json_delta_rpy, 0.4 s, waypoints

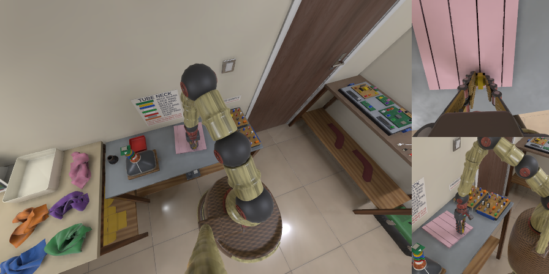R 505 162 40, -1 0 -100, -5 -100 0, 23. Camera 43 180 1003, 47 -11 -88, -22 -97 0

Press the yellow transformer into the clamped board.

{"arm": {"position": {"x": 0.1, "y": -10.3, "z": 55.4}, "rotation": {"roll": 0.0, "pitch": -0.1, "yaw": 2.5}, "grip": 0.00}}
